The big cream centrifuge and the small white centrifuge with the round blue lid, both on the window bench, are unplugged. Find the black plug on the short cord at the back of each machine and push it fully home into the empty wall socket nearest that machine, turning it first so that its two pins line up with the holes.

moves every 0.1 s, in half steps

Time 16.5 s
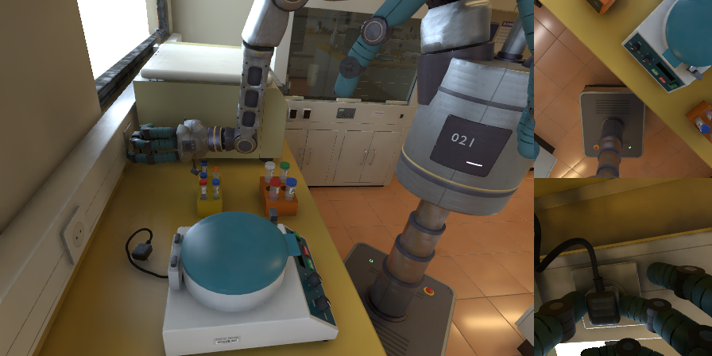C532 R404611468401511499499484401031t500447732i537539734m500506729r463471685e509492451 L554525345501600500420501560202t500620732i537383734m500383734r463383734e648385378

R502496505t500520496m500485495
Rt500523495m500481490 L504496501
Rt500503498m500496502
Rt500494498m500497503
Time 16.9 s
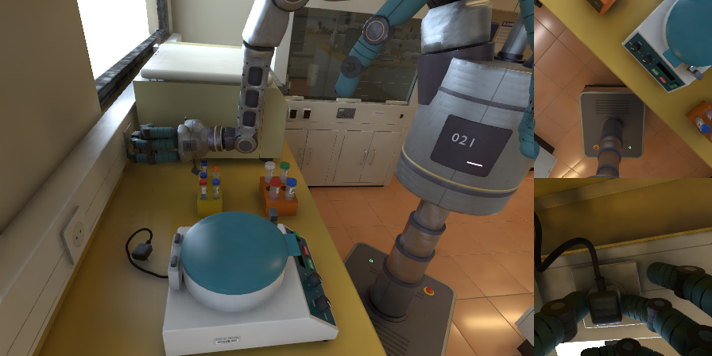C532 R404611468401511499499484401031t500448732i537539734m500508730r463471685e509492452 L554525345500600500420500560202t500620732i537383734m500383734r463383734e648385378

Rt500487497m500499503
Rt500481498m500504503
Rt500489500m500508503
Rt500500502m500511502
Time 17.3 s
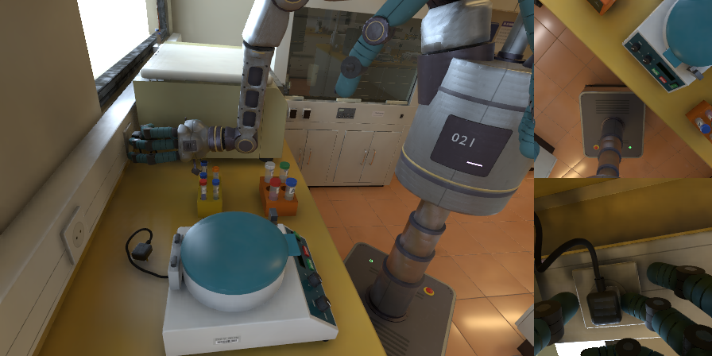C532 R404611468401511499499484401049t500432730i537539734m500510734r463471685e509492452 L554525345500600500420500560202t500620732i537383734m500383734r463383734e648385378

Rt500506502m500513501
Rt500506501m500511500 L504498499
Rt500504501
Rm500504501
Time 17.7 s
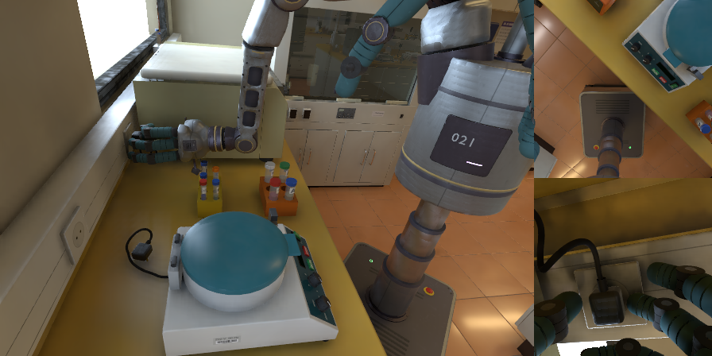C532 R404611468401511500499484401051t500438732i537539734m500517733r463471685e509492452 L554525345500600500420501560202t500620732i537383734m500383734r463383734e648385378

Rm500499502 L504496501
Rm500492501
Rm500490501
R504494501501500498500m500490501
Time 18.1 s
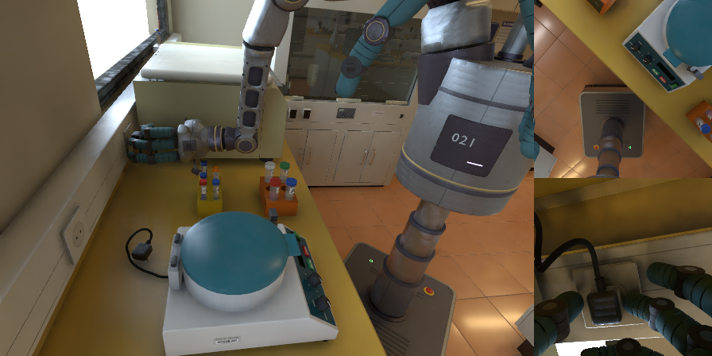C532 R404611468401511499499484401043t500439732i537539734m500510733r463471685e509492452 L554525345500600500420500560202t500620732i537383734m500383734r463383734e648385378

R509494503503498492500
R515492505505496487500m500498500
R521492507507496481500m500503498 L504496499
R527492507507494479500m500510499
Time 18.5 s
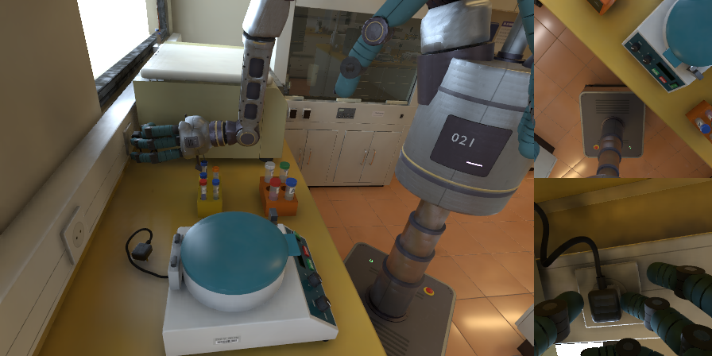C532 R406611468402519498500487401042t500439732i537539734m500510735r463471685e509485451 L554525345501600500420501560202t500620732i537383734m500383734r463383734e648385378

R528490505510494478500m500510499
R525488500510494478500m500505499
R521488488508494477500t500501500m500498500
R517490481508496477500m500496501
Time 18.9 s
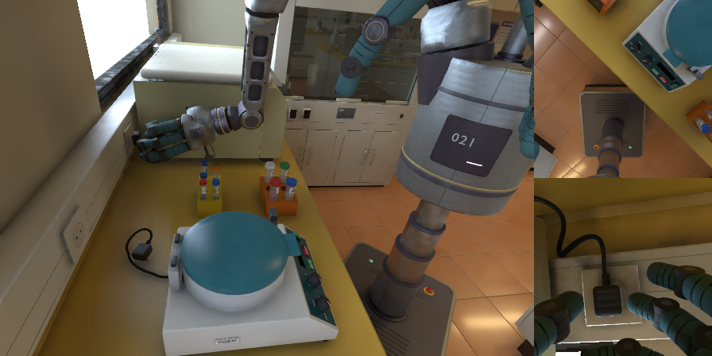C532 R411610469405532495503492400050t500439732i537539734m500517734r463471685e510472450 L554525345501600500420501560202t500620732i537383734m500383734r463383734e648385378

R514490473507496479500m500496501
R511490468506496483500
R509488467505496485500
R507490467505496485500
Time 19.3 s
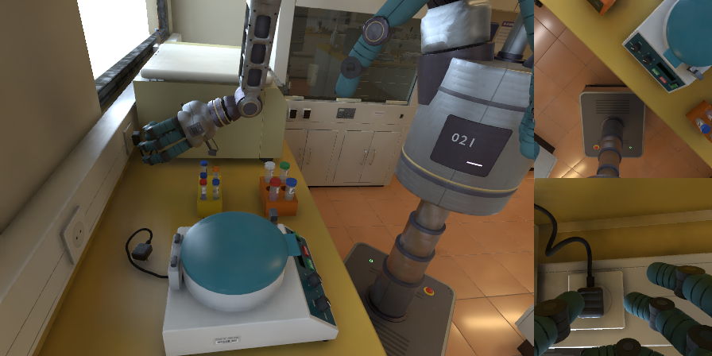C532 R413609462411546494505497400045t500440732i537539734m500513735r463471685e512461447 L554525345501600500420501560202t500620732i537383734m500383734r463383734e648385378

R506488470505496485500
R504492476505498487500
R500492483503498492500
R495494490501500496500
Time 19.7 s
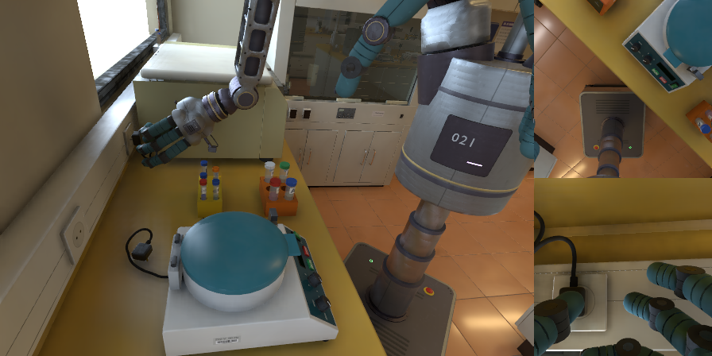C532 R413609457416553494507499400045t500440732i537539734m500513735r463471685e514455444 L554525345500600500420501560202t500620732i537383734m500383734r463383734e648385378

R491494495501500498500
R489494496
R486492497
R482494496t500501499
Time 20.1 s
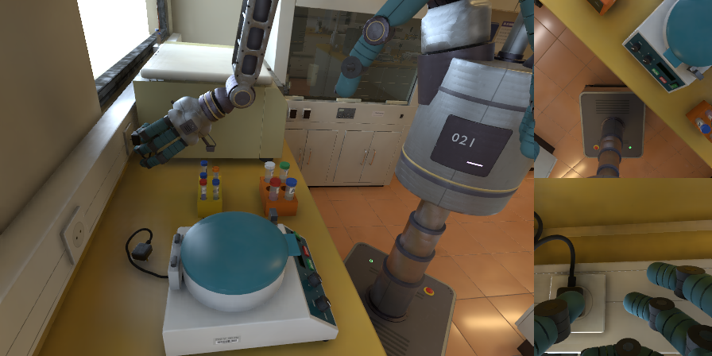C532 R412609457416555495506500400044t500440732i537539734m500513735r463471685e514454444 L554525345500600500420500560202t500620732i537383734m500383734r463383734e648385378

R479494495
R474494495e493510514
R472492495
R468492493t500499502
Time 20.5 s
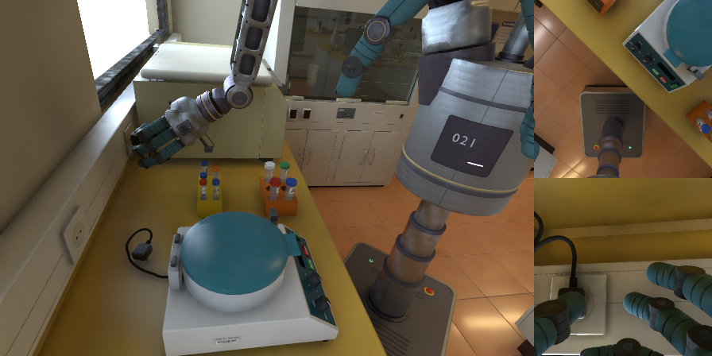C532 R411609457417555497503500400043t500442730i537539734m500513735r463471685e514455444 L554525345500600500420500560202t500620732i537383734m500383734r463383734e648385378

R467490493t500498503
R467490493t500497504 L502498501
Rt500499504
hold
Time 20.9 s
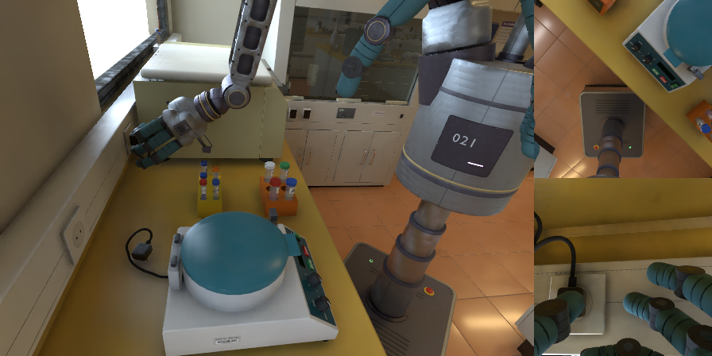C532 R410609456417556499501500400045t500440733i537539734m500513735r463471685e515455442 L555525345500600500420500560202t500620732i537383734m500383734r463383734e648385378

Rt500500502
R471494498t500501500
R481494500t500501498
R506492500t500501496
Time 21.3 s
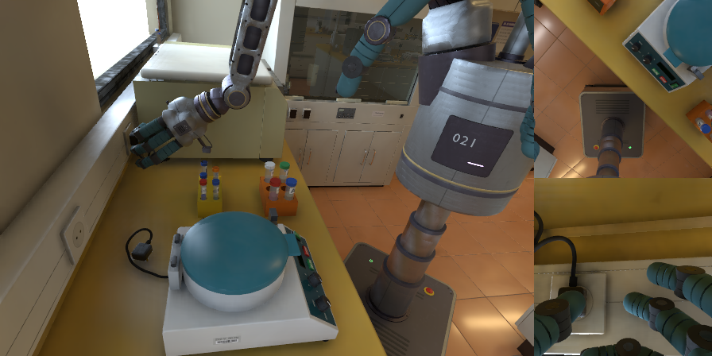C532 R410609456417555499501500400044t500440733i537539734m500513735r463471685e515455442 L554525345500600500420500560202t500620732i537383734m500383734r463383734e648385378

R533488490502480501500t500501495
R559484470509474493500
R568482449513468486500t500499500
R560486432517462481500t500499503 L509494499
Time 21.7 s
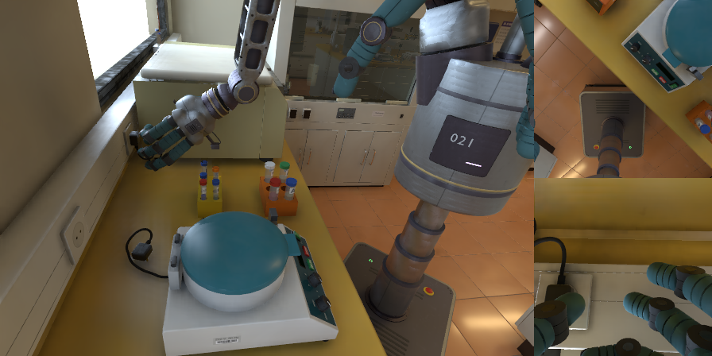C532 R418607450420560490516505401043t500441729i537539734m500513735r463471685e517448442 L554525345501600500420501560202t500620732i537383734m500383734r463383734e648385378

R548496428520458477500t500499503 L506496500
R537502428523456476500
R532502433523456476500
R529500434522456474500
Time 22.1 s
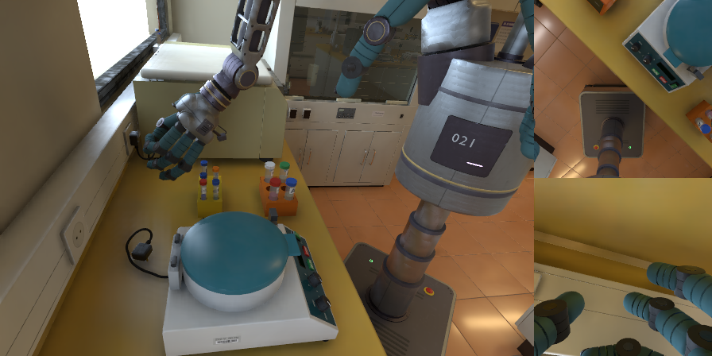C532 R427609435436574479546515412045t500440732i537539734m500513735r463471685e520439441 L554525345500600500420500560202t500620732i537383734m500383734r463383734e648385378

R527498433522456474500 L504496501
R527498433521456476500
R525500439520460477500
R518498447517466481500
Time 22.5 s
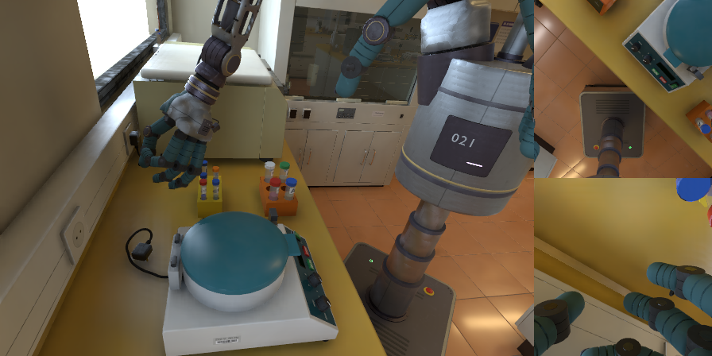C532 R433611422456587476572518433045t500440732i537539734m500513735r463471685e519433450 L554525345500600500420500560202t500620732i537383734m500383734r463383734e648385378

R516498455514470484500
R513498456513470486500e456540629
R514500452514468484500e456560614
R516500446513466481500e461574584
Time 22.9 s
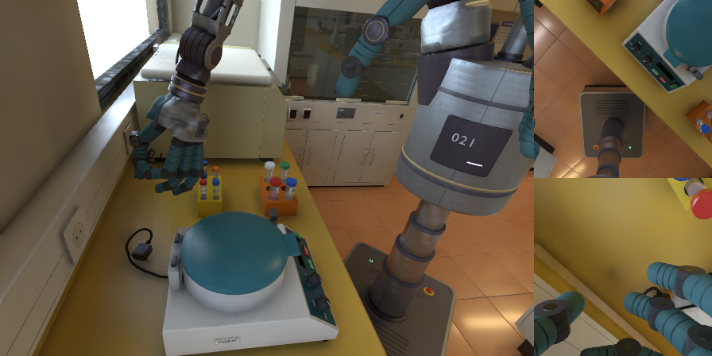C532 R436612412471594480586517452044t500440732i537539734m500513735r463471685e512438469 L554525345500600500420500560202t500620732i537383734m500383734r463383734e648385378

R522506438514464477500e465590545
R520510431517462476500
R518516428519460477500
R513518431518462479500
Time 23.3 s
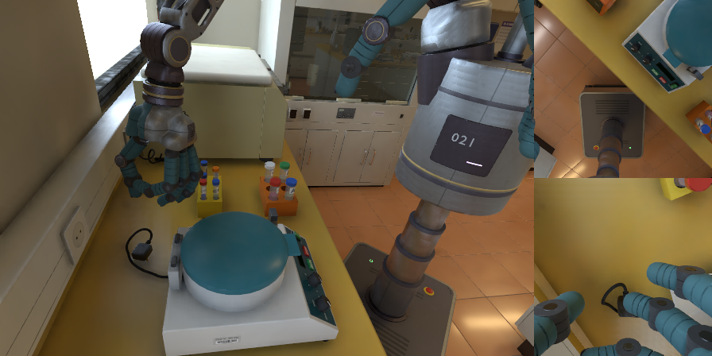C532 R440615399492599489598506479044t500440732i537539734m500513735r463471685e507455471 L554525345500600500420500560202t500620732i537383734m500383734r463383734e648385378

R511518436515468482500
R510516446513474486500
R508512458510480489500
R505508468506486494500
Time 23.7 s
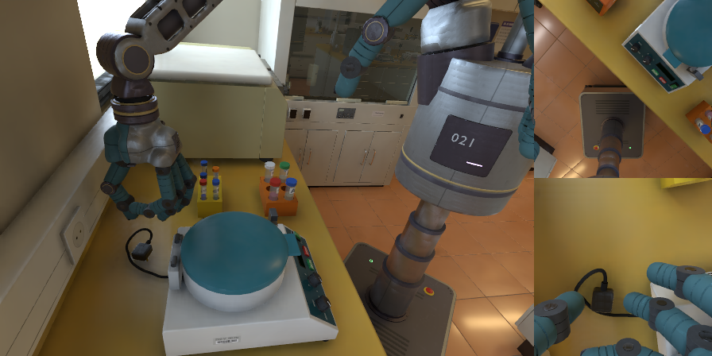C532 R442618389507600498600493500044t500440732i537539734m500513735r463471685e507475457 L554525345500600500420500560202t500620732i537383734m500383734r463383734e648385378

R504504482504492499500 L504496501
hold
hold
R501496503499500502500
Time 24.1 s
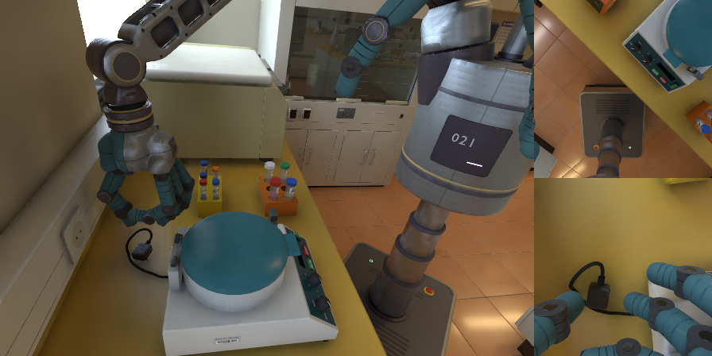C532 R442619386508600501600492503044t500440732i537539734m500513735r463471685e509478452 L554525345500600500420501560202t500620732i537383734m500383734r463383734e648385378

hold
R504496501
R504496499t500508500i500492500m500510500
Ri500490500
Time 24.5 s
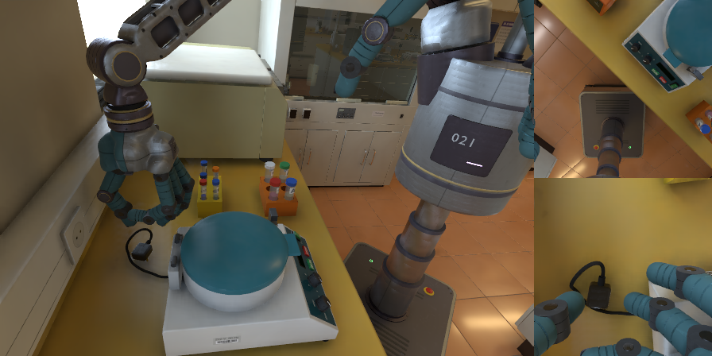C532 R442619386508600501600492503045t500442732i537537734m500515735r463471685e509478452 L554525345500600500420501560202t500620732i537383734m500383734r463383734e648385378

Ri500491500 L506496500
hold
hold
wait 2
L504498501
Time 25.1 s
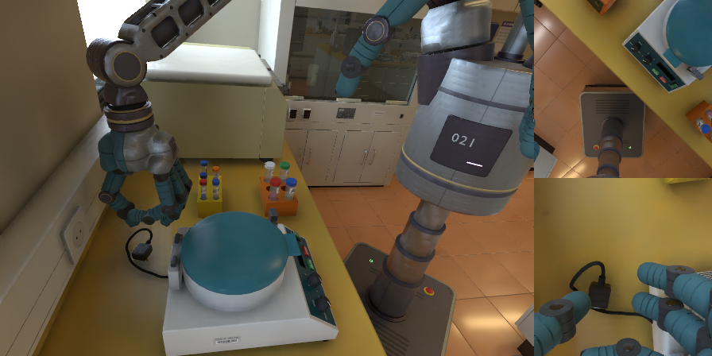C532 R442619386508600501600492503047t500448732i537528734m500523735r463471685e509478452 L554525345500600500420500560202t500620732i537383734m500383734r463383734e648385378

hold
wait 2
R498504493499500502500
R494516485501502504500
R491532476502502505500
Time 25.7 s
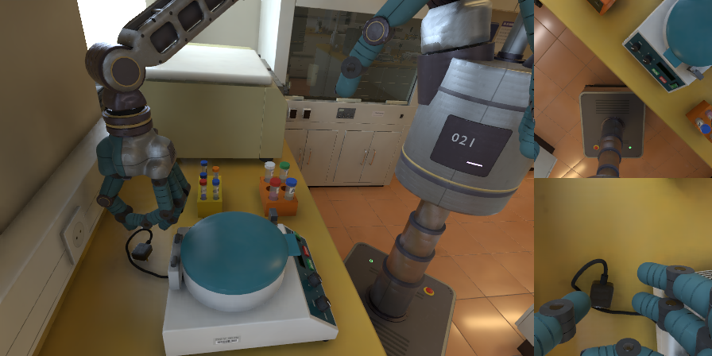C532 R441622384507600501600493503047t500448732i537528734m500523735r463471685e509481450 L554525345500600500420500560202t500620732i537383734m500383734r463383734e648385378

R487540470502502507500
R488544475502502507500
R491544484
R496540488
